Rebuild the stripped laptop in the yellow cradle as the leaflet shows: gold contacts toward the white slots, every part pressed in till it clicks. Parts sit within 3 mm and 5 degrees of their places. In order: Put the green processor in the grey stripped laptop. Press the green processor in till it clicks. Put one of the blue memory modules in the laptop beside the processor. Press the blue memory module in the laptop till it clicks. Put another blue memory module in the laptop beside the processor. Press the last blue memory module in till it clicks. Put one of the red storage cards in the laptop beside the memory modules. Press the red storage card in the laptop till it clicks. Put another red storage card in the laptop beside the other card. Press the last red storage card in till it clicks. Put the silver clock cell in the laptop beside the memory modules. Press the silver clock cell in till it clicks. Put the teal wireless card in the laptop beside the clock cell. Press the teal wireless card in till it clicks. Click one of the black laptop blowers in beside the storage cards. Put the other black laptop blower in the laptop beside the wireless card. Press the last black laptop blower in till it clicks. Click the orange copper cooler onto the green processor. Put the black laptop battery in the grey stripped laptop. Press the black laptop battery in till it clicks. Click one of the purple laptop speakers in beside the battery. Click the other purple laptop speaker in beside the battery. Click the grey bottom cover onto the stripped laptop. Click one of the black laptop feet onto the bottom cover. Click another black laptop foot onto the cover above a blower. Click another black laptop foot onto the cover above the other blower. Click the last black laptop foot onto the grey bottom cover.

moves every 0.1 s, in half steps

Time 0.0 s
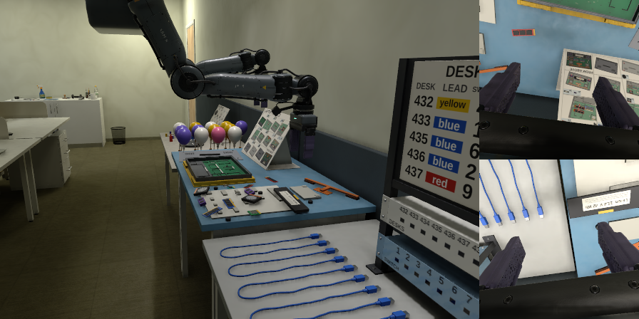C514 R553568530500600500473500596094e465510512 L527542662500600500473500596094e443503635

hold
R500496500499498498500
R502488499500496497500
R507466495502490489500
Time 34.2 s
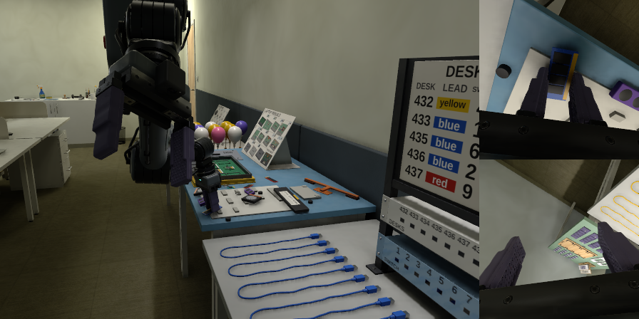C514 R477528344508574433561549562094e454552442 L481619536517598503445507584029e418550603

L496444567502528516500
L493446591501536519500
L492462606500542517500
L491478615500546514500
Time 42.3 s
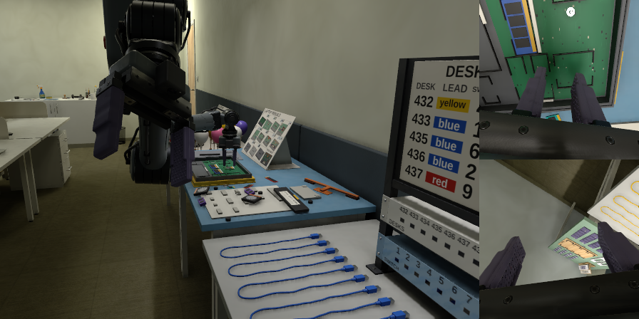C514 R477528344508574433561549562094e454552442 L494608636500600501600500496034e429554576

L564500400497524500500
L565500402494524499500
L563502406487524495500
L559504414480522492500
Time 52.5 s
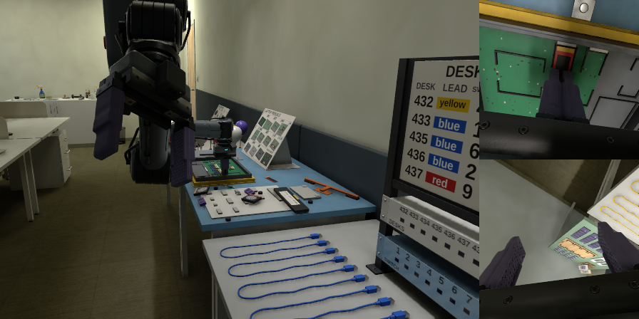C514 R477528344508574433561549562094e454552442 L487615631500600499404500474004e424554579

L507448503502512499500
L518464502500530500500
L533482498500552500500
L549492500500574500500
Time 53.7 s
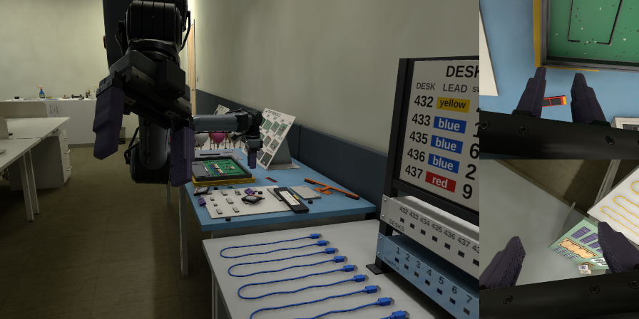C514 R477528344508574433561549562094e454552442 L519608633500600500493500600034e440552588

L560500504502594499500
L561498503502594499500
L560500501500594500500
L558504503499592498500
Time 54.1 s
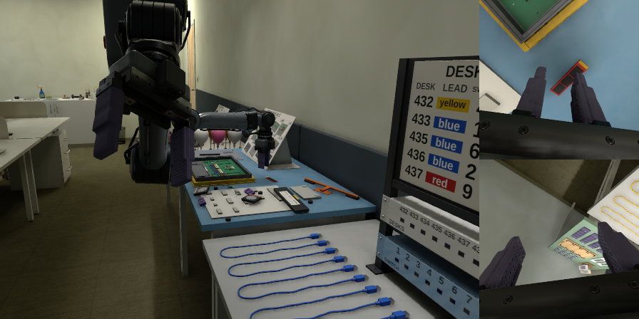C514 R477528344508574433561549562094e454552442 L533608633500600500561500579034e450549592

L552508504499584498500
L538520502500562500500
L526528501500538500500
L510526500499518498500
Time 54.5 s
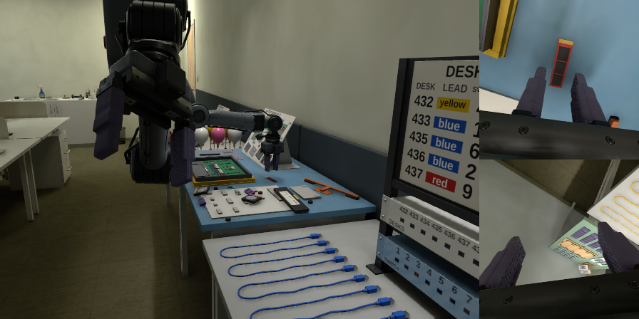C514 R477528344508574433561549562094e454552442 L540613634500600500588500548034e459545597

L503516500499506498500
hold
hold
L500500500
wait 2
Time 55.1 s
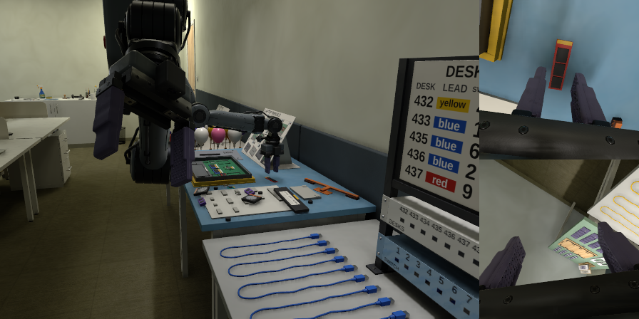C514 R477528344508574433561549562094e454552442 L540614634500600500588500547034e459545598

hold
L500506500
L500512500501500502500
L500520503503500500500
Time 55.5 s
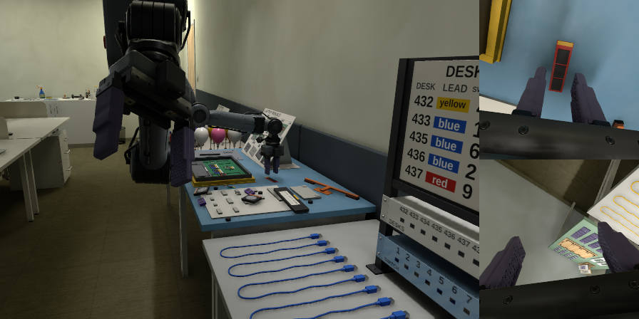C514 R477528344508574433561549562094e454552442 L540616634500600500588500547034e459544598

L500530503
L498532501
L500526500
L501516502
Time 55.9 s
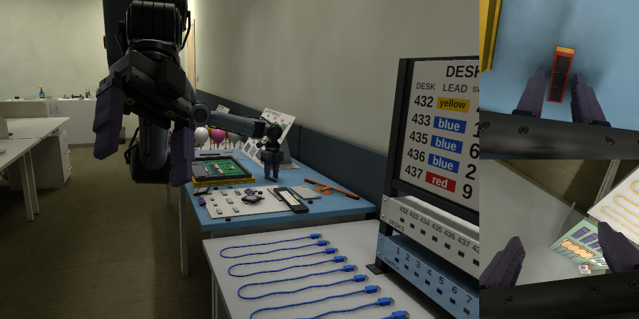C514 R477528344508574433561549562094e454552442 L540622634500600501588500547034e460544600

L500508500
L500504500
L500502500
hold
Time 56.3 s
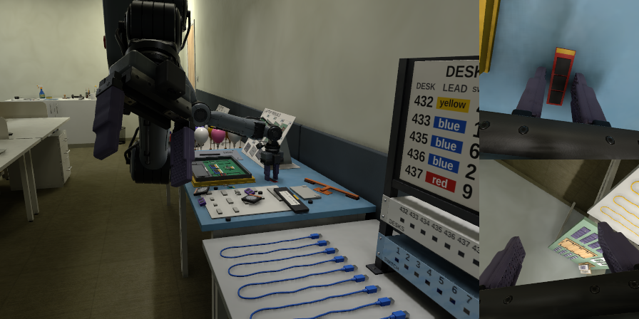C514 R477528344508574433561549562094e454552442 L540623634500600501588500547034e460543600

L500498500500500500483
hold
L500500500
hold
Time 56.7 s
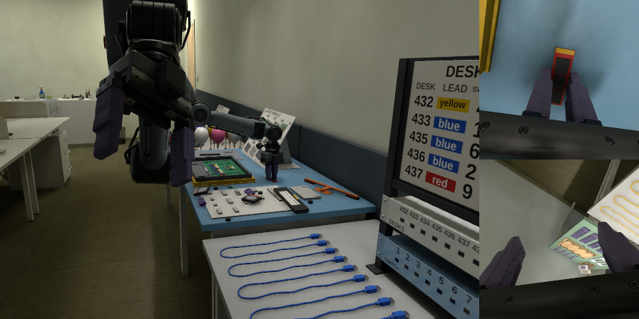C514 R477528344508574433561549562094e454552442 L540623634500600501588500547021e460543600

hold
hold
L500500500500500500494
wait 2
L496492501500494500500
L490482500500486500500
L475460496500468500500
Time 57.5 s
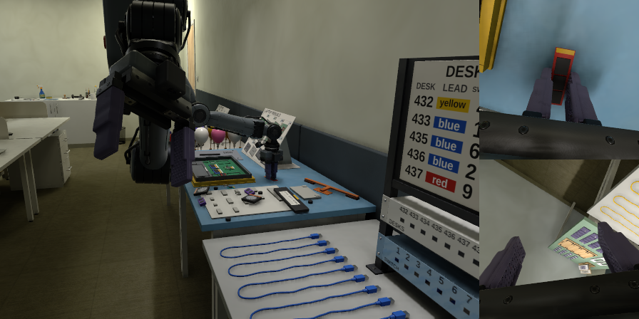C514 R477528344508574433561549562094e454552442 L539621634500600501586500551021e459544599

L459442495500446500500
L442444495500426500500
L432454494498412501500
L428472492498406501500
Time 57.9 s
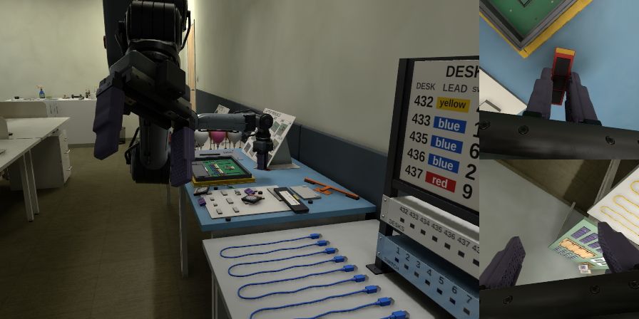C514 R477528344508574433561549562094e454552442 L528609633500600500548499588021e447550591

L431490493498404501500
L431500493500404500500
L431500493500406500500
L429500494498408501500e447506494
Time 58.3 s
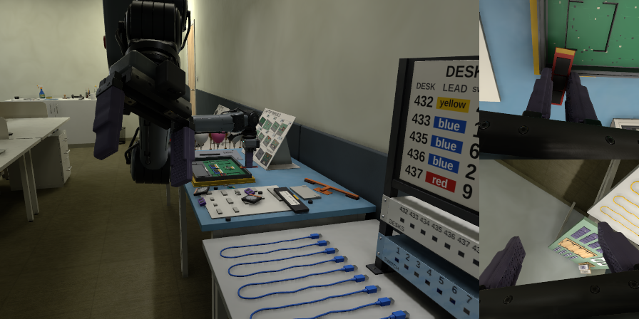C514 R477528344508574433561549562094e454552442 L512608632501600500478500597021e434553586

L429502494498406501500
L431502493501406502500
L429500494501406502500
L429500494500406500500
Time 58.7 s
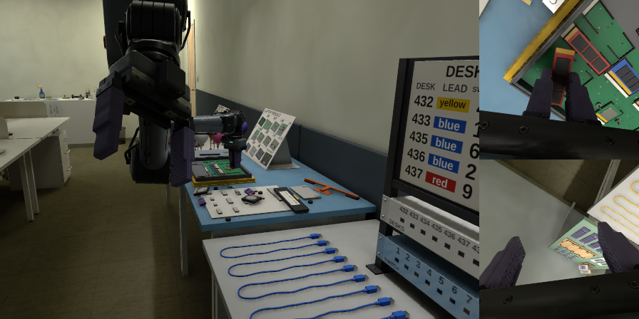C514 R477528344508574433561549562094e454552442 L497608631500600501419500558021e422554585

L432500494498408501500
L435502495498412501500
L439504497500418500500
L452512495500436500500
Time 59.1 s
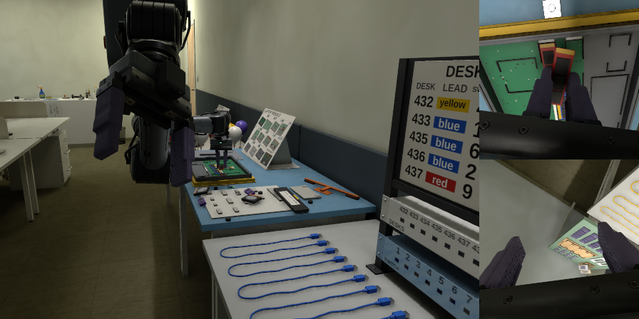C514 R477528344508574433561549562094e454552442 L482608630501600500400501494021e412553583

L468520496501458502500
L486520498501478502500
L494516499500492500500
hold
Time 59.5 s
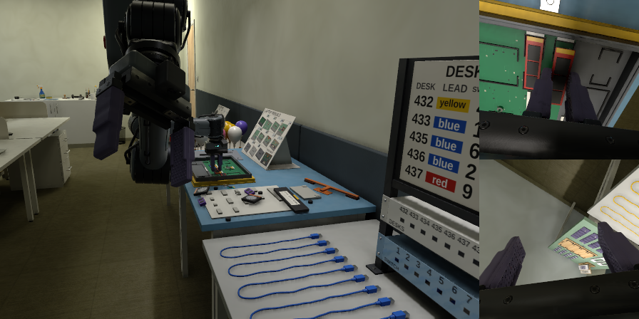C514 R477528344508574433561549562094e454552442 L478612629500600500404500473021e412553579

L500502500
hold
hold
L500502500
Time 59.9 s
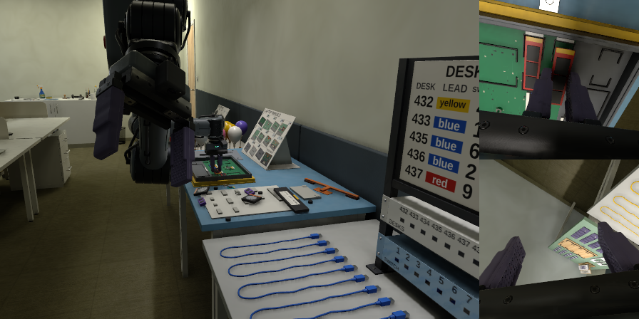C514 R477528344508574433561549562094e454552442 L478612629500600500404500473021e412553578

L500506500
L501510502
L501514502
L500516500
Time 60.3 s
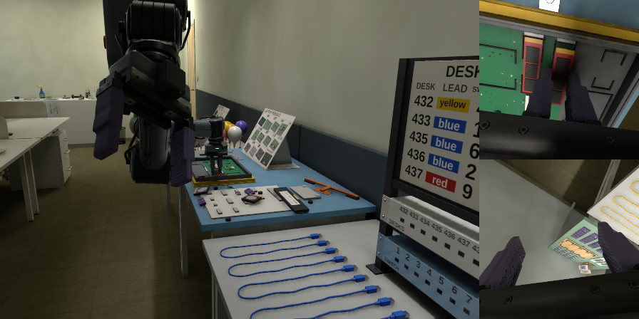C514 R477528344508574433561549562094e454552442 L478615629500600500404500474021e415553576

L500516500
L499514498
L500512500
L500508500
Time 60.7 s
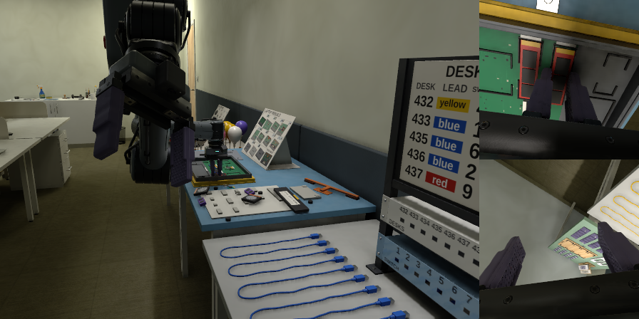C514 R477528344508574433561549562094e454552442 L478618629500600500404500473021e418553572

L500504500500500500510
L500502500500500500506
hold
hold
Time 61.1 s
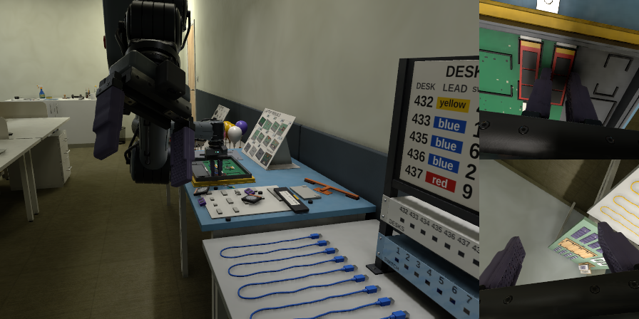C514 R477528344508574433561549562094e454552442 L478618629500600500404500473029e418553571

hold
hold
L500498500
L500492500
L500488500
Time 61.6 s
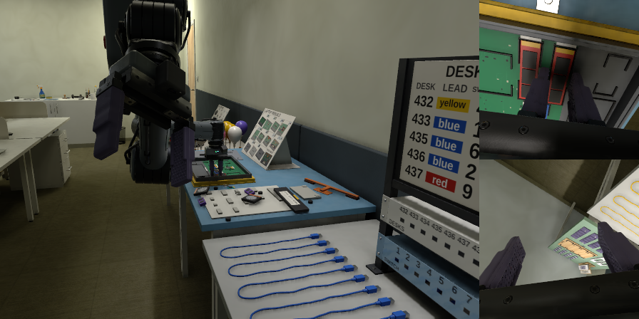C514 R477528344508574433561549562094e454552442 L478617629500600500404500473027e417553572

L501490502
hold
hold
hold
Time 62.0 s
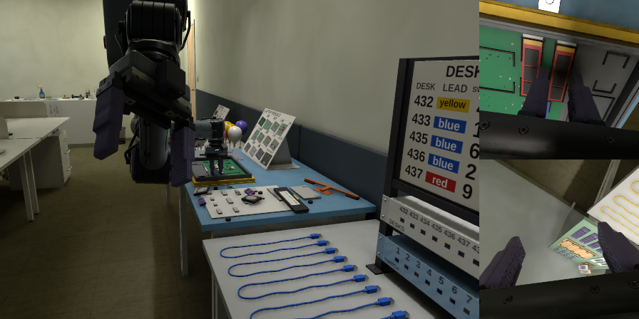C514 R477528344508574433561549562094e454552442 L478616629500600500404500473027e416553574

L500500500498500501480
hold
L500500500500500500500
hold
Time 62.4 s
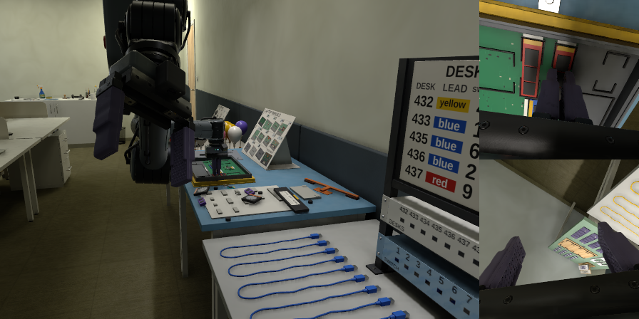C514 R477528344508574433561549562094e454552442 L478616629500600500404500473004e416554574

hold
hold
L500502500
L500506500
L500512500
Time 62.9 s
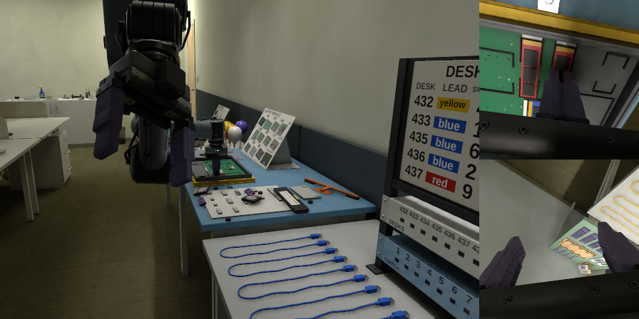C514 R477528344508574433561549562094e454552442 L478617629500600500404500473004e417554574

L500514500
L500514500
L499518498
L500518500
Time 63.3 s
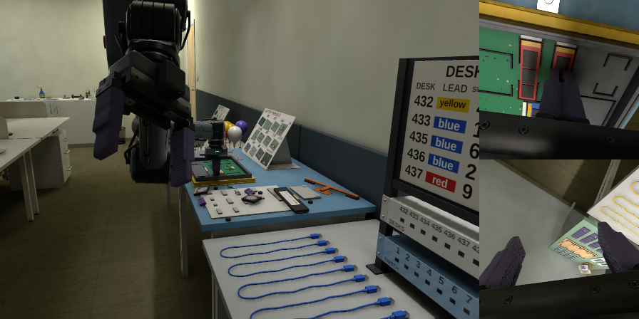C514 R477528344508574433561549562094e454552442 L478618629500600500404500473004e418553572

hold
hold
L500500500
L500480500500500500528
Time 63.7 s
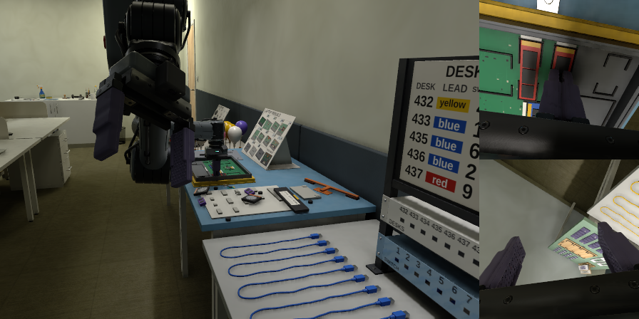C514 R477529344508574433561549562094e454552442 L478618629499600499404499474004e417554573

L503456498
L507448490502504499500
L516464464500512500500
L530482435500518500500e479494532
